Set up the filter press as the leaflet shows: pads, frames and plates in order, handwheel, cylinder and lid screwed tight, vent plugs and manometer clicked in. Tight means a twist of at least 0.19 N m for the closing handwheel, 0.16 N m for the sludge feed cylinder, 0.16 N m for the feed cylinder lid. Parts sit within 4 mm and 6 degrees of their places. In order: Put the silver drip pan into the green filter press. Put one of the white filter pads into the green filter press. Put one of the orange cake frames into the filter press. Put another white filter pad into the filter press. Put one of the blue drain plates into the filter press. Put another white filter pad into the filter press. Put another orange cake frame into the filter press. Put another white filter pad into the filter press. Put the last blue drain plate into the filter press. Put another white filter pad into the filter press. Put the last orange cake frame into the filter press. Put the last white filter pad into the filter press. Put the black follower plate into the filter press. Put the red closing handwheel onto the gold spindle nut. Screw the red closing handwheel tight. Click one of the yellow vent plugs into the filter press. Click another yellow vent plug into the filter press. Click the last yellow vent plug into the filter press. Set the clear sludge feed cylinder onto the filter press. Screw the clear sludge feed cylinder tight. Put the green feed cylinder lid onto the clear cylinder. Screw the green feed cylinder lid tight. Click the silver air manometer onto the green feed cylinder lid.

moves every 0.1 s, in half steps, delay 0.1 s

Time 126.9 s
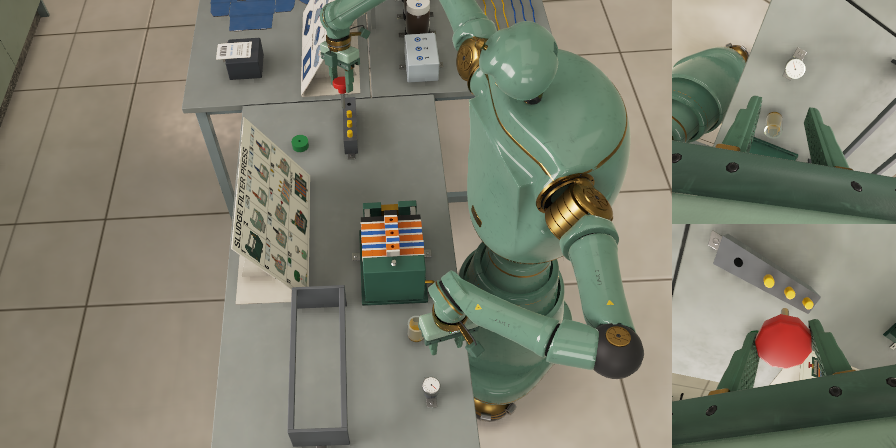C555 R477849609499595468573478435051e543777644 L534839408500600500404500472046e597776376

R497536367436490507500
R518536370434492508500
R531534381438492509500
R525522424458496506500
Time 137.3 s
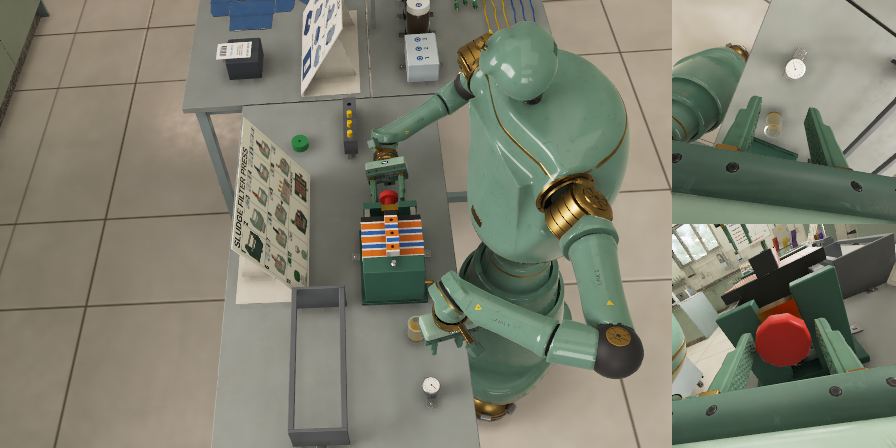C555 R507869529502499400400497498063e572852611 L534839408500600500404500472046e597776376

R502498500500498609500
R502500500498498610500e522524447
R500500500497498608500
R500500498497498608500e515522445
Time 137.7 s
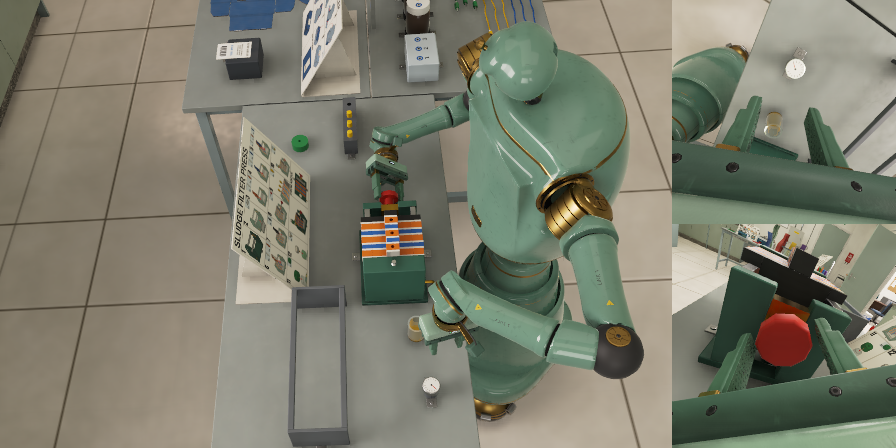C555 R507869529502500400442419499063e577857600 L534839408500600500404500472046e597776376

R500498498498498610500
R500498498500498609500e509518444
R502498500500498609500
R502500500498498601482
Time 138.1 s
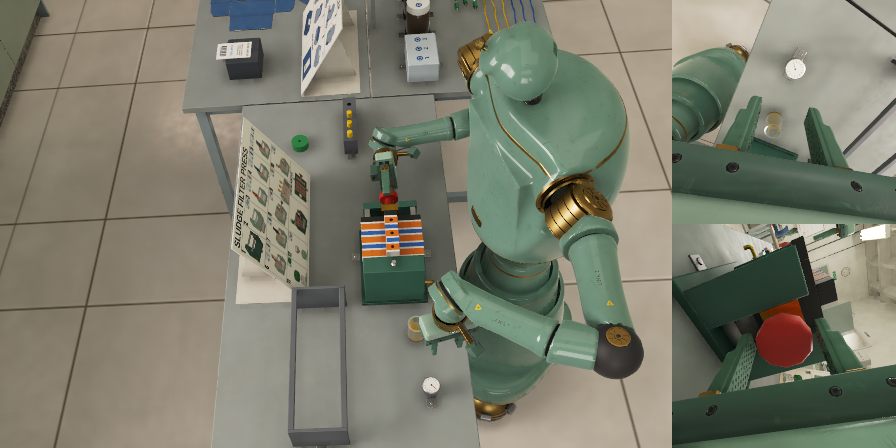C555 R507869529502500400519402500063e579861589 L534839408500600500404500472046e597776376

R500500500499500564500e502506467
R500500500499500523500
hold
R500500500502500491500
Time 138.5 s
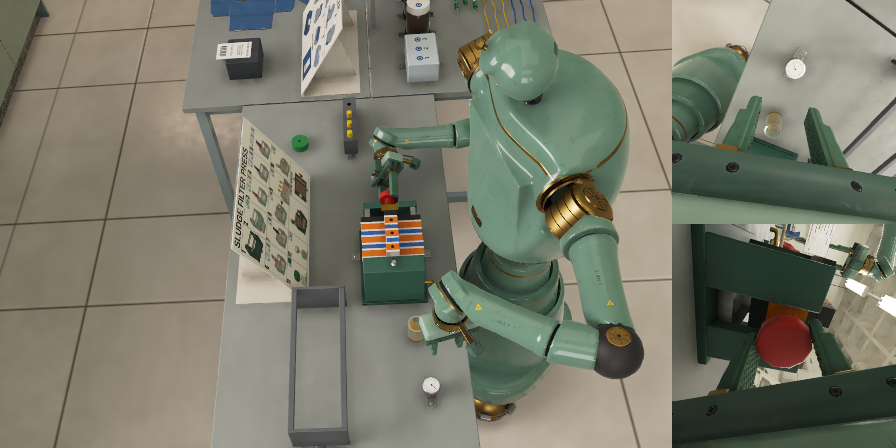C555 R507869529502500400547412501051e579862584 L534839408500600500404500472046e597776376

R500500500501500452492
R500500500502500413500e496492542
R500500500503502392500
R500500500502502388500
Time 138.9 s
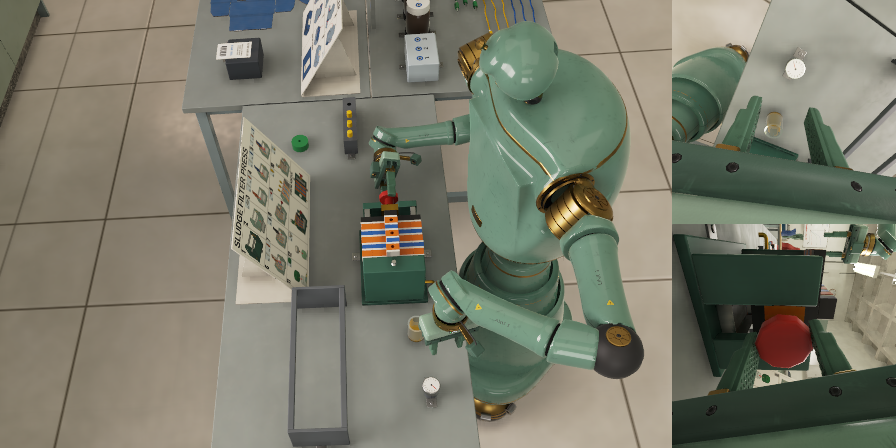C555 R507869529502500400506400500051e578860592 L534839408500600500404500472046e597776376

R500500500502502388500e488482552
R498500500502502388500
R498500500502502388500e483480549
R498502500502502390500
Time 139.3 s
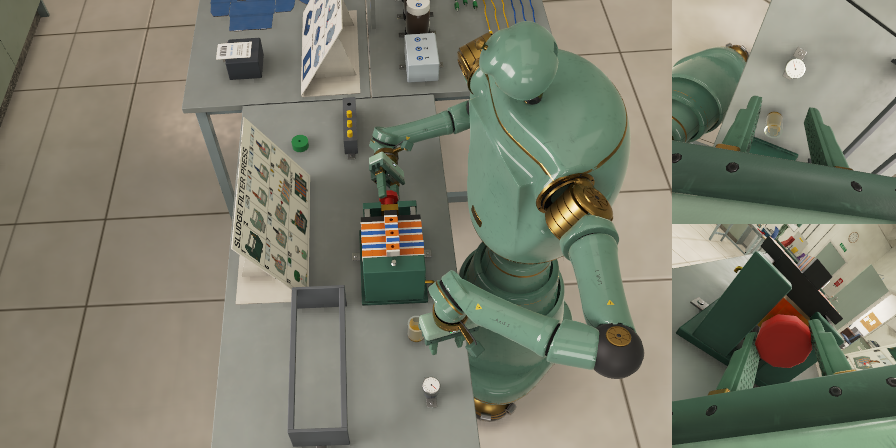C555 R507869529502500400431428499051e575856603 L534839408500600500404500472046e597776376

R498502500500502391500
R498500500502502390500
R498502500502504390500e478474544
R498500500502504388500
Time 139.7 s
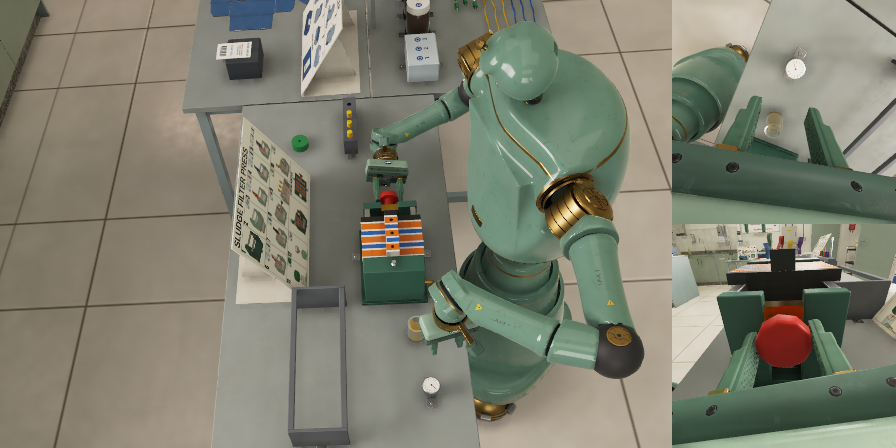C555 R507869529503499400401511497051e570851614 L534839408500600500404500472046e597776376

R498500500504504388500
R498500500504504390500
R496500501504504390500e469468534
R496500501504504398500
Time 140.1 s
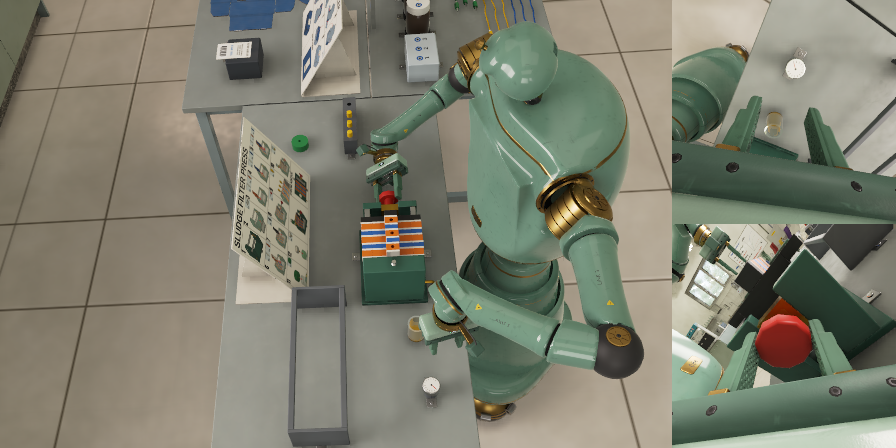C555 R507869528502499400441580498051e563844622 L534839408500600500404500472046e597776376

R497500503503502436500
hold
hold
R497500503502502501500
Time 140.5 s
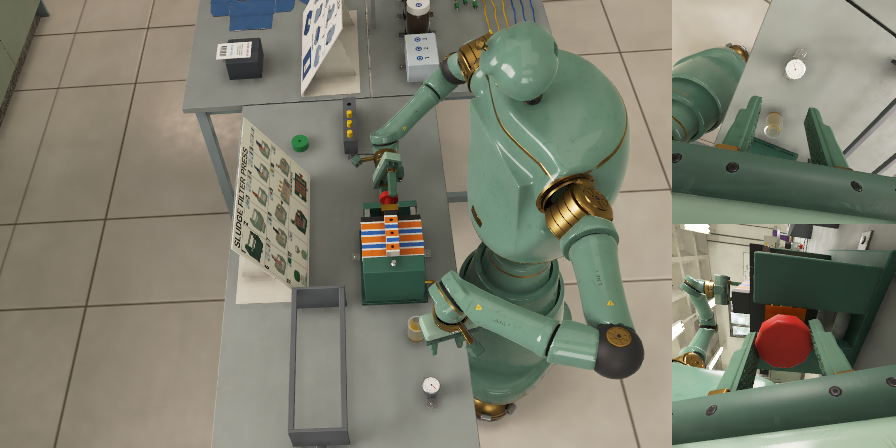C555 R507869528502499400467594498051e560842624 L534839408500600500404500472046e598776376

hold
hold
R500500500500500500500
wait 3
R499500502501502547511
R499500502500500593500
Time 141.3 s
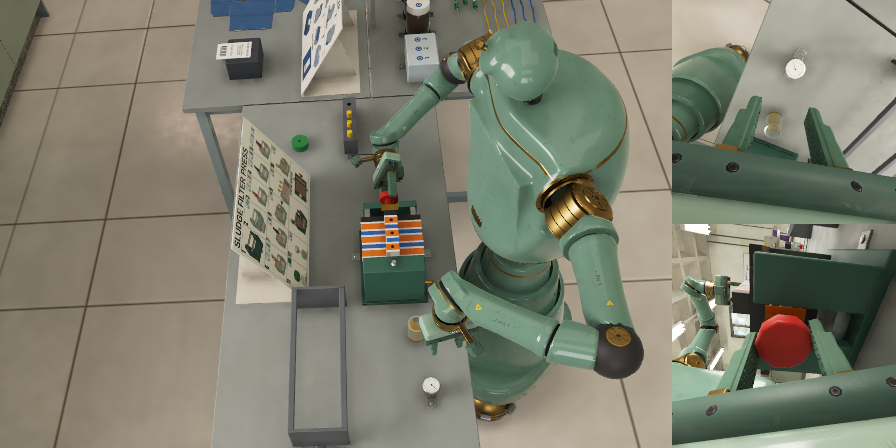C555 R507869529501499400446584499062e562843623 L534839408500600500404500472046e597776376

R499500502500500609500
R500500500500500611500
R501500498500500609500e537534456
R501500498500498609500
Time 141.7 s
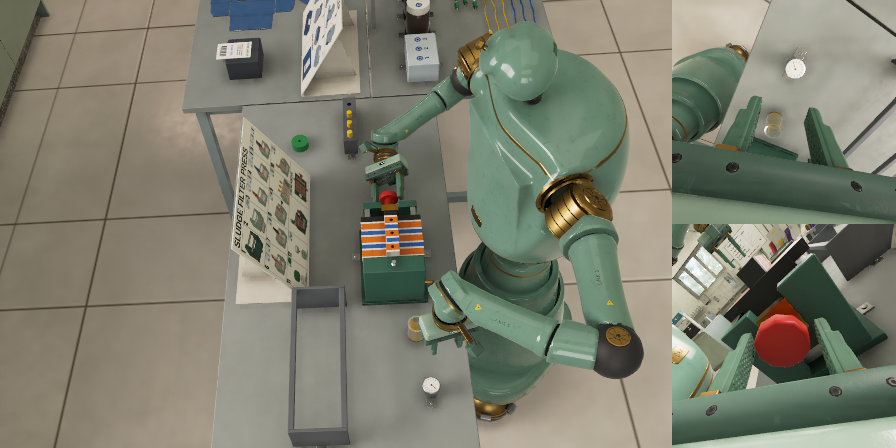C555 R507869529501500400402518499062e569849616 L534839408500600500404500472046e597776376

R502500500498498610500
R500500500498498610500e527530448
R500500500500498609500
R501498498500498609500e518524446
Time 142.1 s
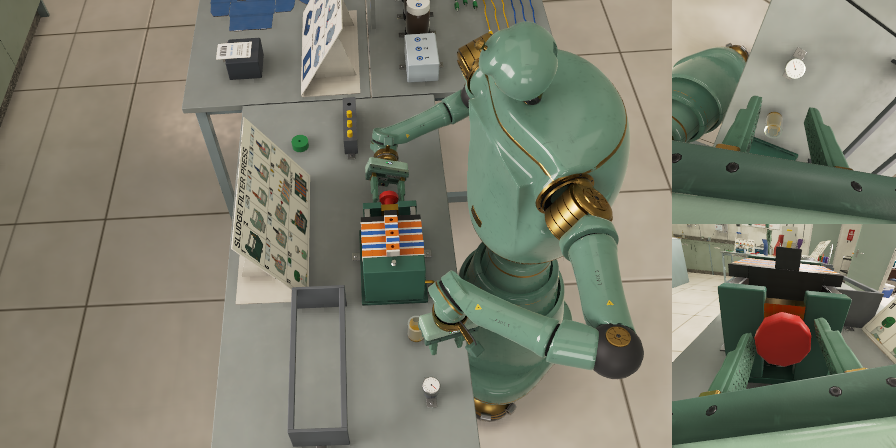C555 R507869529501500400420440499062e575855605 L534839408500600500404500472046e597776376

R501498498499498607500
R500500500497498608500e512520446
R500500500498498610500
R500498498500498609500e508516447
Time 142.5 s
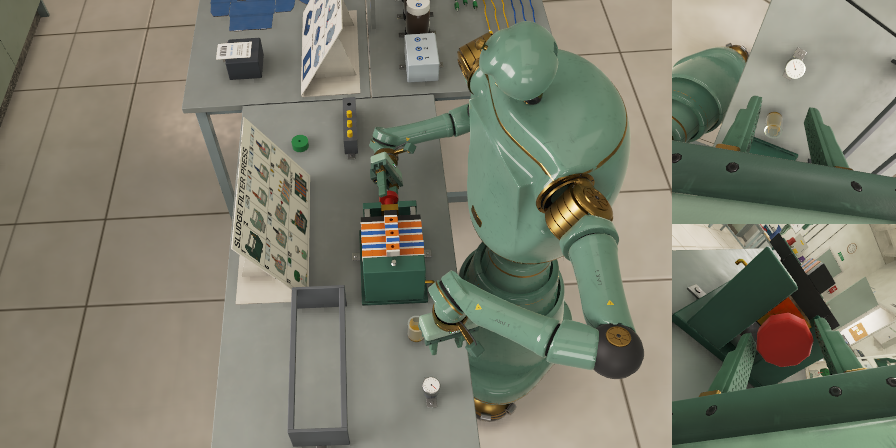C555 R507869529502500400489401500062e578860594 L534839408500600500404500472046e597776376

R501498498500498609500
R502500500498498601483e504512450
R500500500499498564500
hold
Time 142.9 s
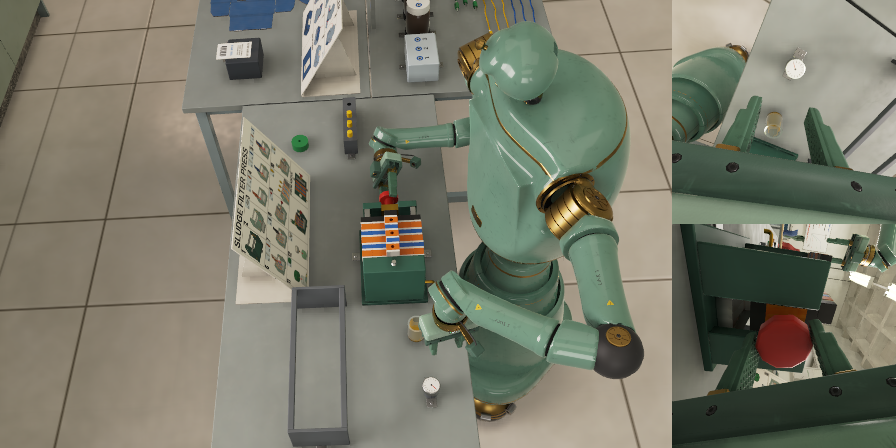C555 R507869529502500400546411501051e579862584 L534839408500600500404500472046e597776376

R500500500501500504500
R500500500500500492493
R500500500501500452500
R500500500502502413500e497492540
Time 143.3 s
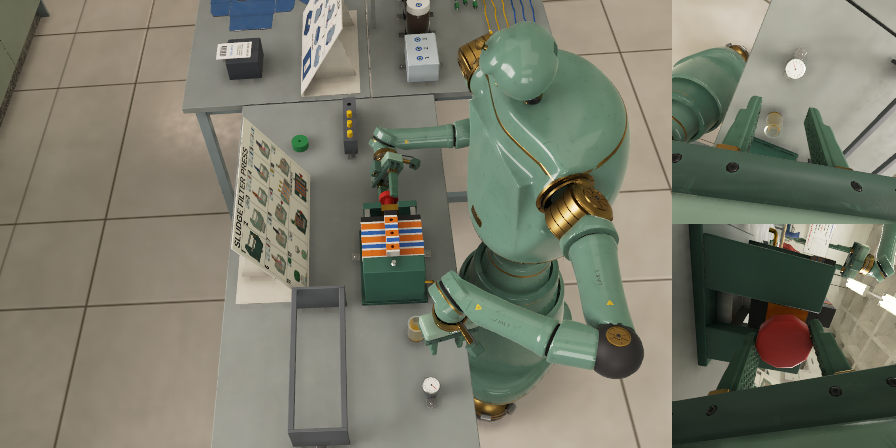C555 R507869529502500400534406501051e579862587 L534839408500600500404500472046e597776376

R500500500503502394500
R500500500502502390500e492486551
R498500500502500388500
R498500500502500390500e484482553
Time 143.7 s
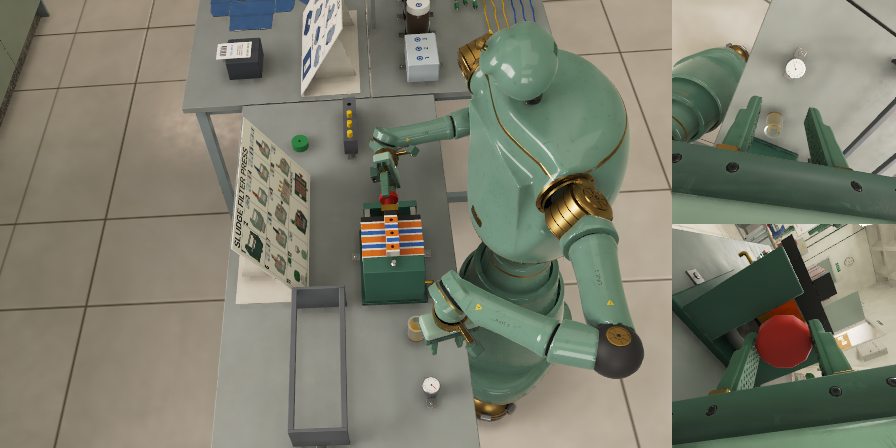C555 R507869529502500400447415499051e577859597 L534839408500600500404500472046e597776376

R498500500502502390500
R498502500502502390500
R498500500502502390500e481476548
R498500500502502390500
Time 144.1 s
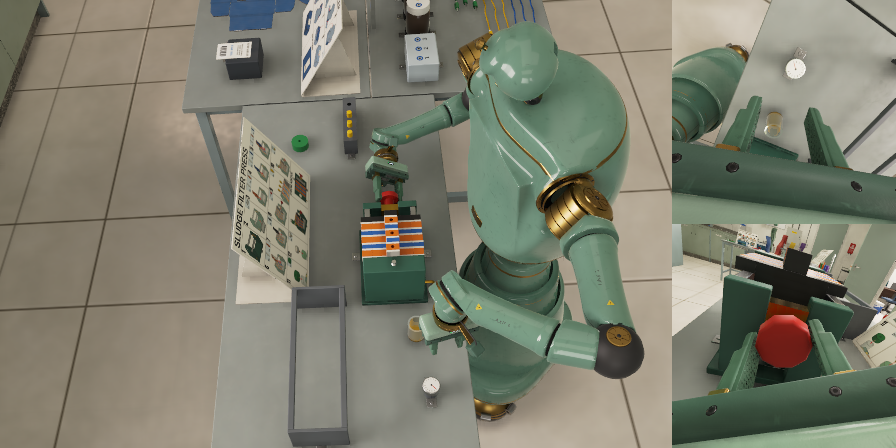C555 R507869528502499400402480498051e573854608 L534839408500600500404500472046e598776376

R498500500502504390500
R498500500502504390500
R496500501502504390500e471470540
R496500501502502390500
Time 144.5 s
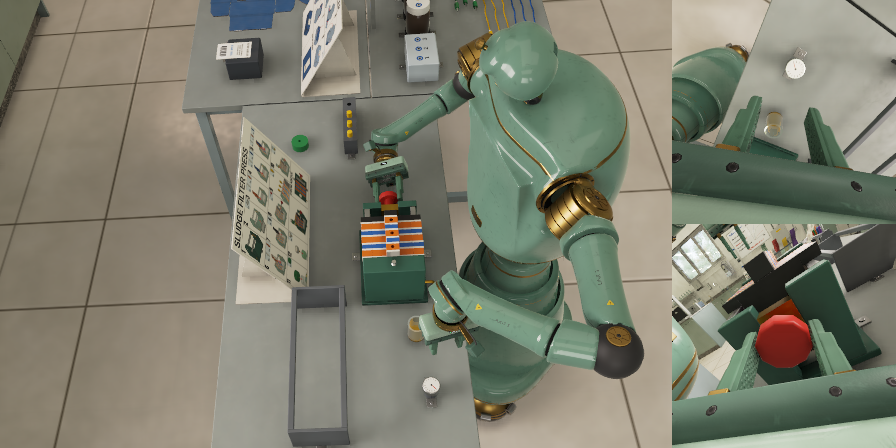C555 R507869528502499400419559498051e567848618 L534839408500600500404500472046e597776376

R496500501502502390500
R496500501504504398500
R496500501503502436500
R497500503503502477500
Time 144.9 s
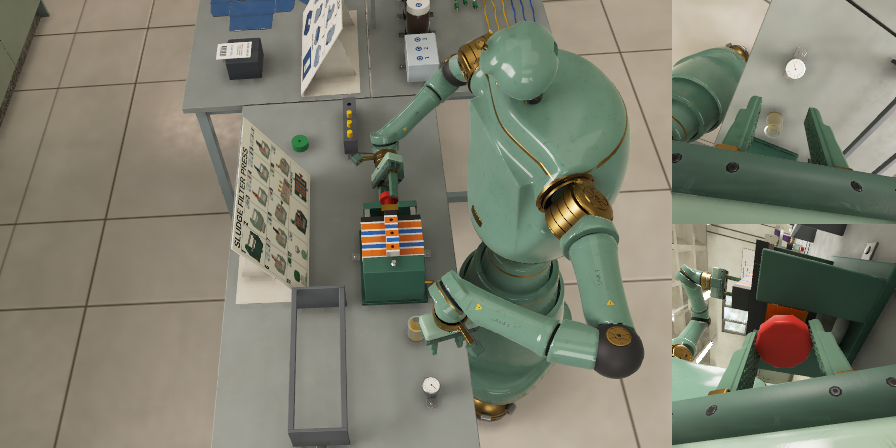C555 R507869528502499400464593498051e560842624 L534839408500600500404500472046e597776376

hold
hold
R496500501501500547511
R496500501500500593500e534530471
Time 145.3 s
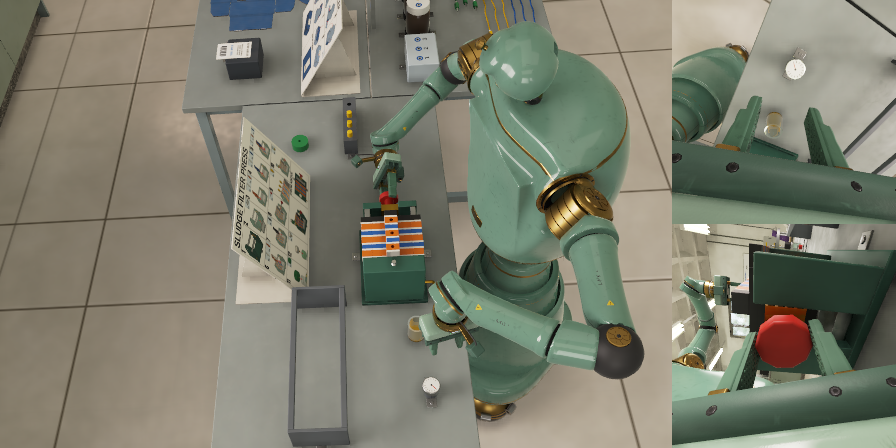C555 R507869528502499400446584498062e561843623 L534839408500600500404500472046e597776376

R498500500500500611500
R502500500500500611500
R502500500498500610500
R502500500498498610500e534532453
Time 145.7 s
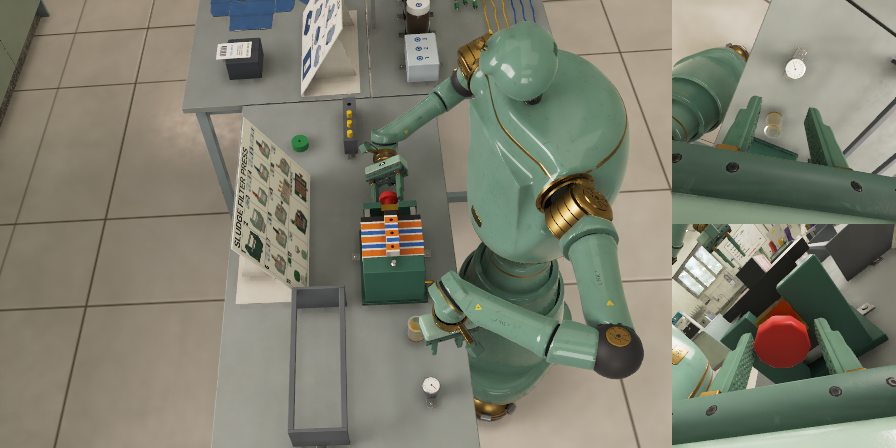C555 R507869528501499400404528499062e569849615 L534839408500600500404500472046e597776376

R502500500500498609500
R500500498500498609500
R500500498497498608500e520526448
R500498500497498608500
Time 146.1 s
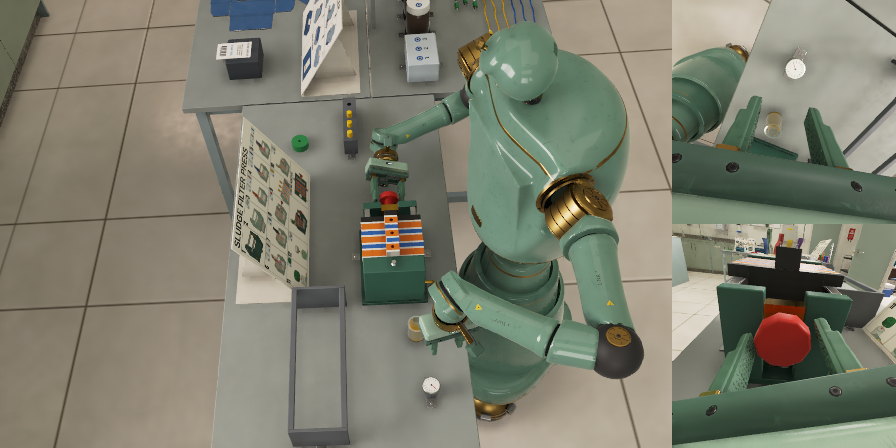C555 R507869528502499400420440499062e575856605 L534839408500600500404500472046e597776376

R502498500500498609500e518522446
R501498498500498609500
R501500498500498609500e510518446
R500500500498498610500
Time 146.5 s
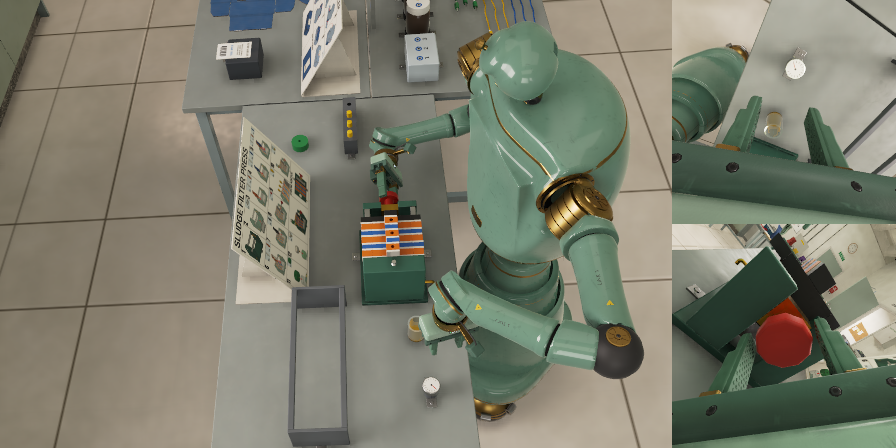C555 R507869528502500400479402499062e578860593 L534839408500600500404500472046e597776376

R500500500497498608500e506514447
R502500500500498601483
R501498498499498564500
R500498498499500523500
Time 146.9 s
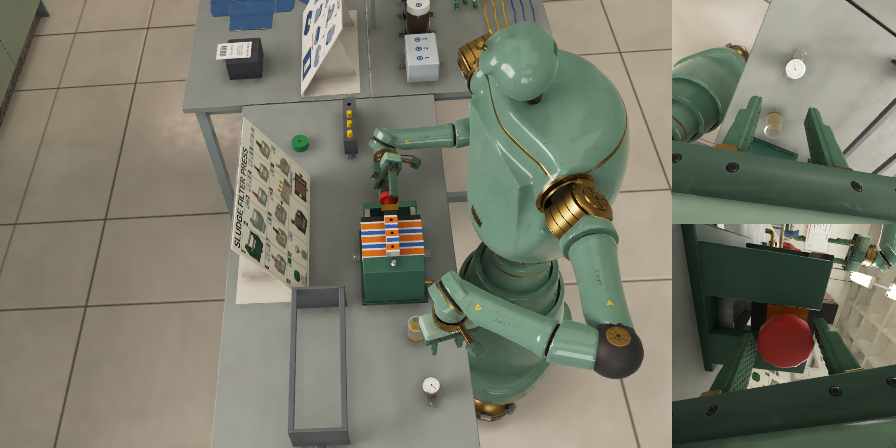C555 R507869528502500400547412501051e579862585 L534839408500600500404500472046e597776376

R500502500500500502500
R500502500500500492500
R500500500501500452493e498498517
R500500500501500411500
